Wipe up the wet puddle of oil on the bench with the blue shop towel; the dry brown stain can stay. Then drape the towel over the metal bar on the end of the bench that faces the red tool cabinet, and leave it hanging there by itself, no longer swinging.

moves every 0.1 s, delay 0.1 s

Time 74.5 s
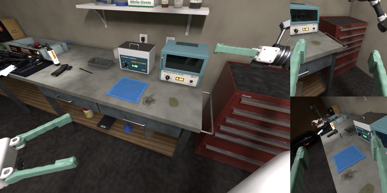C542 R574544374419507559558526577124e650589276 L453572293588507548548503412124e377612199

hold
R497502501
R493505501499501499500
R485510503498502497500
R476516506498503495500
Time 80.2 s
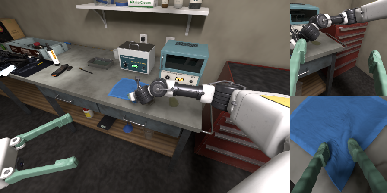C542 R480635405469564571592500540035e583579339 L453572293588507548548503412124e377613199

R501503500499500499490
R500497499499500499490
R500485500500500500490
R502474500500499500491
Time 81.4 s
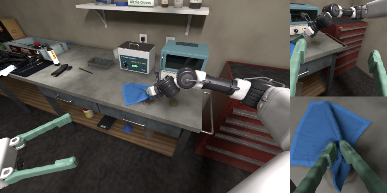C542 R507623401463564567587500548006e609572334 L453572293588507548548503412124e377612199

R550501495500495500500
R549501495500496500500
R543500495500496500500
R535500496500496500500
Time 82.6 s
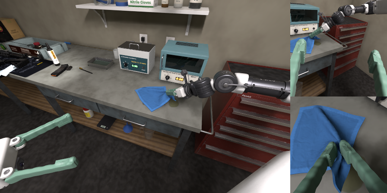C542 R538623397456564563582500557006e640559316 L453572293588507548548503412124e377612199

R498507501
R497515501e496504503
R496524501
R495527501
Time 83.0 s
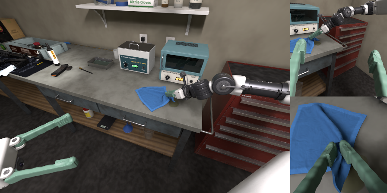C542 R537627398457564563582500557006e639560316 L453572293588507548548503412124e377612199

R496525494
R498517486
R502509475500500500490
R508505469499500500500
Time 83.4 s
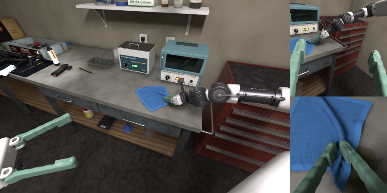C542 R536635393457564564582500557006e639564315 L453572293588507548548503412124e377612199

R518505479
R527505498
R529505518
R525505532
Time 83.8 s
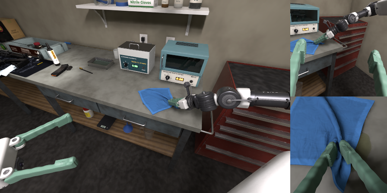C542 R543635389456564563582500557005e644560311 L453572293588507548548503412124e377612199

R515505538
R505505536
R492504521
R483504502
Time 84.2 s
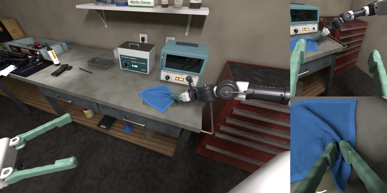C542 R548635403456564563582500557005e643560313 L454572293588507548548503412124e377612199

R479505480
R481505464e501501498
R491504458e508494493
R502504460
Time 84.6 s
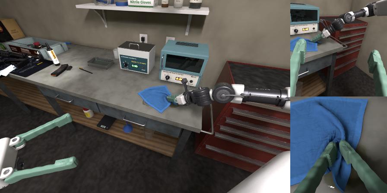C542 R540635394457564564583500556005e641563314 L453572293588507548548503412124e377613199

R515505476
R525505494
R529505515
R527505531
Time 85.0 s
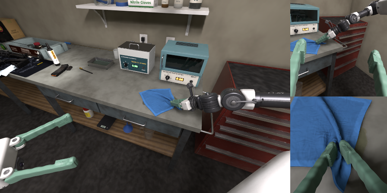C542 R547635387456564563582500557005e646558309 L453572293588507548548503412124e377613199

R518505539
R507504538
R493504523
R483504504
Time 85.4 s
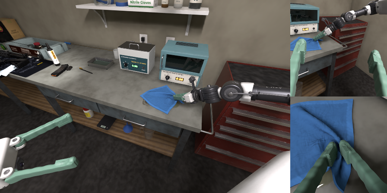C542 R552635402456564563582501557005e645558310 L453572293588507548548503412124e377612199

R479504483
R481505467
R489505458
R500504459
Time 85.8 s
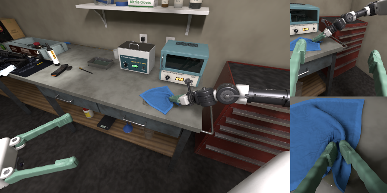C542 R544635394457564564583500556005e643560312 L453572293588507548548503412124e377612199

R514504473
R524505491
R528505512
R527504529
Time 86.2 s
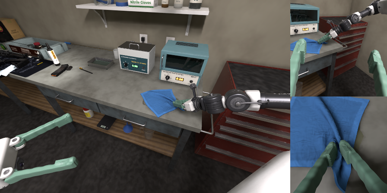C542 R550635386456564563582500557005e649556307 L453572293588507548548503412124e377612199

R520504538
R509504538
R495504525
R484504508e489508512
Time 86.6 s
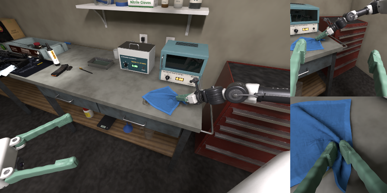C542 R556635400456564563582501557005e648556308 L453572293588507548548503412124e377612199

R479504486
R479504469
R488504459
R499504458
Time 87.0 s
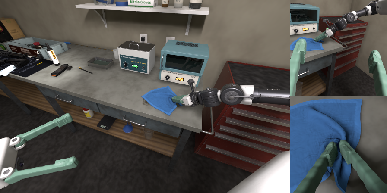C542 R549635393457564564583500556005e646558310 L453572293588507548548503412124e377612199

R512504470
R522504487
R528504510
R528504528
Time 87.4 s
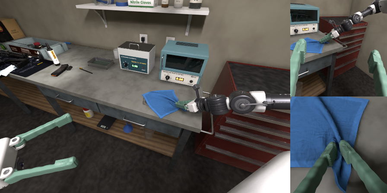C542 R554635384456564563582500557005e651553304 L453572293588507548548503412124e377612199

R521504538
R510504539
R496504527
R486504511
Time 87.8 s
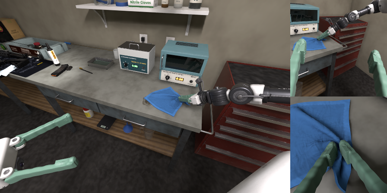C542 R560635398456564563582501557005e650553305 L453572293588507548548503412124e377612199

R480504489
R478504470
R485502461
R495497460
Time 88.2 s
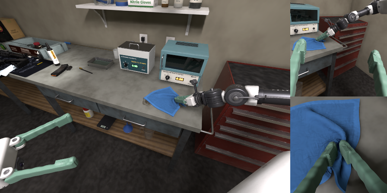C542 R552635390457564564583500556005e649556306 L453572293588507548548503412124e377612199

R507483468
R515467479
R520456488
R522451494
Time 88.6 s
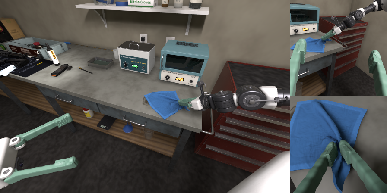C542 R556626380457564563583500556005e653548301 L453572293588507548548503412124e377612199

R522450499
R523450503
R523451505500499500500e509476476
R524451505e509480474
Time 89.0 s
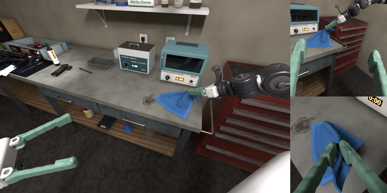C542 R566604380457564563582500557005e659532291 L453572293588507548548503412124e377612199

R527453505501497501500
R530456505502495502500
R534459504504492504500
R538463503505490505500
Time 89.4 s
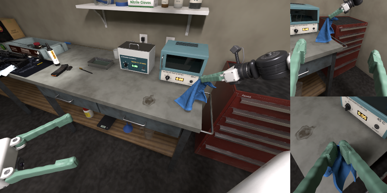C542 R580583382450561562578500562005e663521274 L453572293588507548548503412124e377613199

R540468502506488506500e504488467
R538473501507487506500
R528481501506490505500
R518488501503494503500
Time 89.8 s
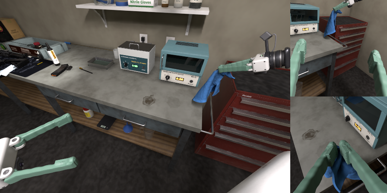C542 R594571382438552558568500573005e664517265 L453572293588507548548503412124e377612199

R507495500501497501500
R502499500
hold
hold
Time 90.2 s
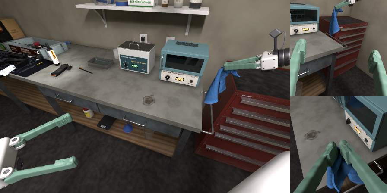C542 R598569382435550556565500576005e664516263 L454572293588507548548503412124e377612199

R499500500500499500500
hold
R500500500
hold
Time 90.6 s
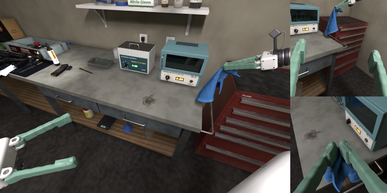C542 R597569382434550556565500576005e664516263 L453572293588507548548503412124e377612199

hold
hold
hold
hold
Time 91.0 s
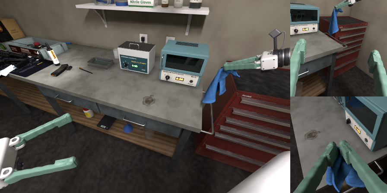C542 R597569382434550556565500576005e664516263 L453572293588507548548503412124e377612199

hold
hold
hold
hold
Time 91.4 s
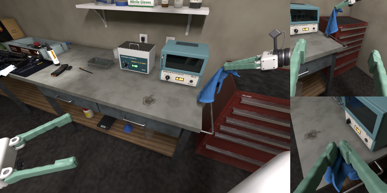C542 R597569382434550556565500576005e664516263 L453572293588507548548503412124e377612199

hold
hold
hold
hold
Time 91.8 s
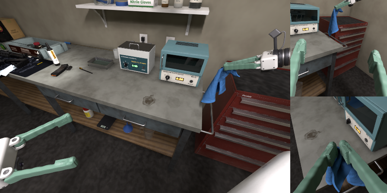C542 R597569382434550556565500576005e664516263 L453572293588507548548503412124e377612199

hold
hold
hold
hold
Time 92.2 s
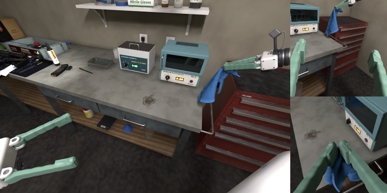C542 R597569382434550556565500576005e664516263 L453572293588507548548503412124e377612199

hold
hold
hold
hold
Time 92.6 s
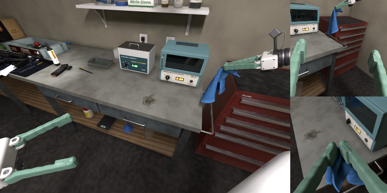C542 R597569382434550556565500576005e664516263 L453572293588507548548503412124e377612199

hold
hold
hold
hold
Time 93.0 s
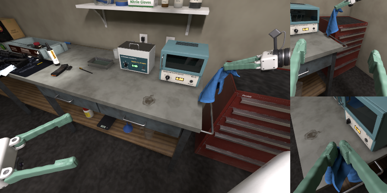C542 R597569382434550556565500576005e664516263 L453572293588507548548503412124e377612199

hold
hold
hold
hold
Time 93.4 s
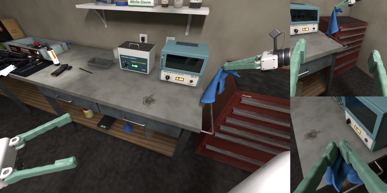C542 R597569382434550556565500576005e664516263 L453572293588507548548503412124e377612199

hold
hold
hold
hold
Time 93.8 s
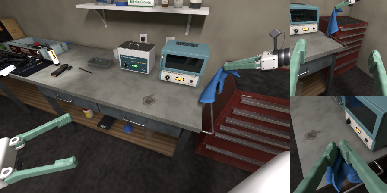C542 R597569382434550556565500576005e664516263 L453572293588507548548503412124e377612199

hold
hold
hold
hold
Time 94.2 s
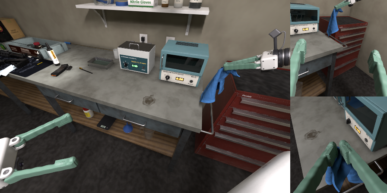C542 R597569382434550556565500576005e664516263 L453572293588507548548503412124e377612199

hold
hold
hold
hold
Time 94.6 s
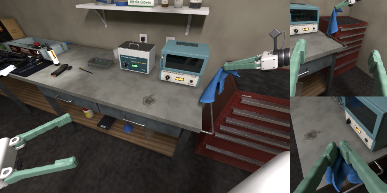C542 R597569382434550556565500576005e664516263 L453572293588507548548503412124e377612199

hold
hold
hold
hold
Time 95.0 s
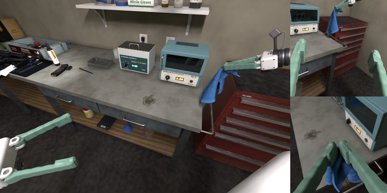C542 R597569382434550556565500576005e664516263 L453572293588507548548503412124e377612199

hold
hold
hold
hold
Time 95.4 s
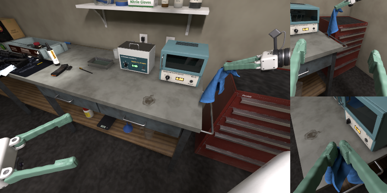C542 R597569382434550556565500576005e664516263 L453572293588507548548503412124e377612199

hold
hold
hold
hold
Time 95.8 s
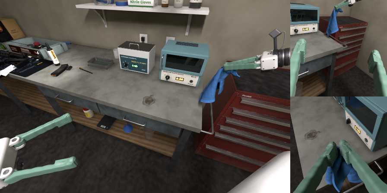C542 R597569382434550556565500576005e664516263 L453572293588507548548503412124e377612199

hold
hold
hold
hold
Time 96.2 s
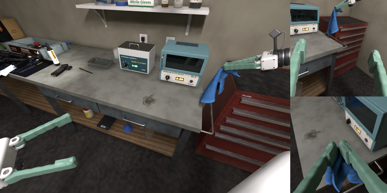C542 R597569382434550556565500576005e664516263 L453572293588507548548503412124e377612199

hold
hold
hold
hold
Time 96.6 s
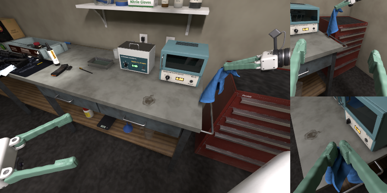C542 R597569382434550556565500576005e664516263 L453572293588507548548503412124e377612199

R499505500
R499513500
R499524500
R498533501
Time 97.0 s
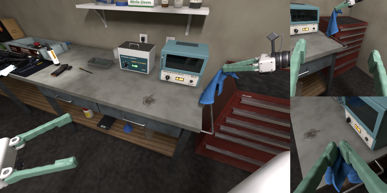C542 R597573382434550556565500576005e664517264 L453572293588507548548503412124e377612199

R497539502499500499500
R496543502
R495544501498500498500e499514518
R494545501497500497500
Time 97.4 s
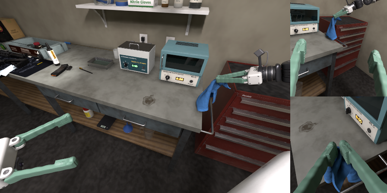C542 R596591383435552555565500576005e664520269 L453572293588507548548503412124e377612199

R496545501497500496500
R498546500497500495500
R503544499497500495500
R508540497497500496500
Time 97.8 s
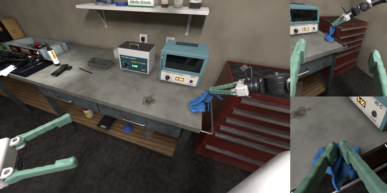C542 R594610383438558553565500576005e663526277 L453572293588507548548503412124e377612199

R518531493497500498500
R528521489498500498500
R533514487
R533513487e502497492
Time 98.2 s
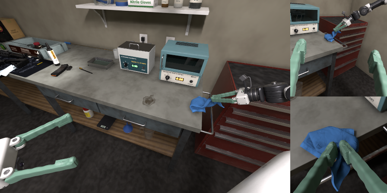C542 R603622380440562551565500576005e663527280 L453572293588507548548503412124e377612199

R531515489499500499500e502501494
R528518490
R524521491499500499500
R519524493499500498500
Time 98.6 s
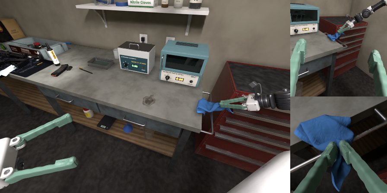C542 R616629375441563550565500576005e663527278 L453572293588507548548503412124e377612199

R513526495
R507527497
R502527499
R499527500
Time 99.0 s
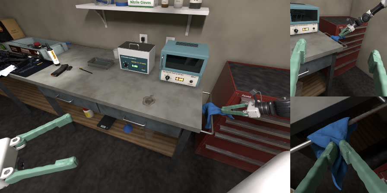C542 R621640373442564550565500576005e663531282 L453572293588507548548503412124e377612199

R498525501
R497522501
R496519501
R495517501
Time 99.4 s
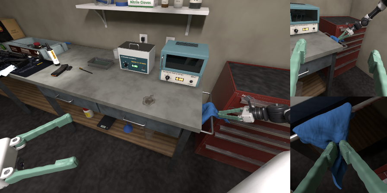C542 R620651374442564550565500576005e661537287 L453572293588507548548503412124e377612199

R495514502
R496512502
R498506501
hold
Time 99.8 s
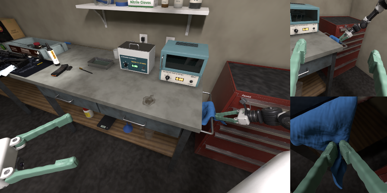C542 R618656375442564550565500576005e659542291 L453572293588507548548503412124e377612199

hold
hold
hold
hold
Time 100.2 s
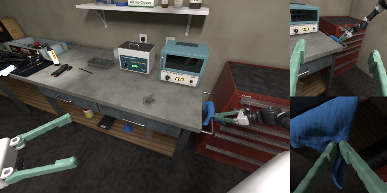C542 R618656375442564550565500576005e659542291 L453572293588507548548503412124e377612199

hold
hold
hold
hold
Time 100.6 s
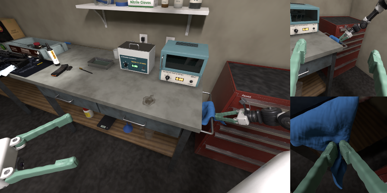C542 R618656375442564550565500576005e659542291 L453572293588507548548503412124e377612199

hold
hold
hold
hold
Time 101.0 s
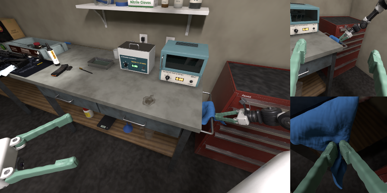C542 R618656375442564550565500576005e659542291 L453572293588507548548503412124e377612199

hold
hold
hold
hold
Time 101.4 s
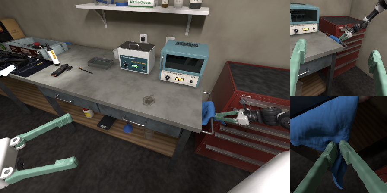C542 R618656375442564550565500576005e659542291 L453572293588507548548503412124e377612199

hold
R500500500499499500511
R501500500499499500529
R502500500500500500500
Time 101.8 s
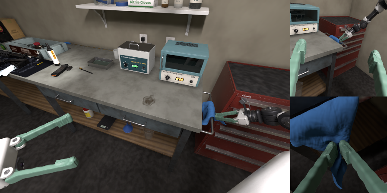C542 R618656375442565549565500576008e659542291 L453572293588507548548503412124e377612199

R502501499500500500538
R502500499
R503499499500500500521
R508496497
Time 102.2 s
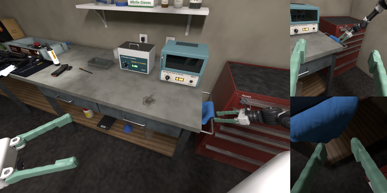C542 R619656374442565549565500576053e659542291 L453572293588507548548503412124e377612199

R513493493500500500515
R519489490
R523484488500500500518
R523477487
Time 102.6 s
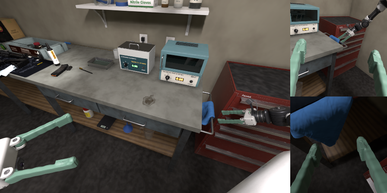C542 R625653371442565549565500576075e660539289 L453572293588507548548503412124e377612199

R520471487500500500512e507477477
R517463486e507473473
R516458485500500500507e506471471
R514460486
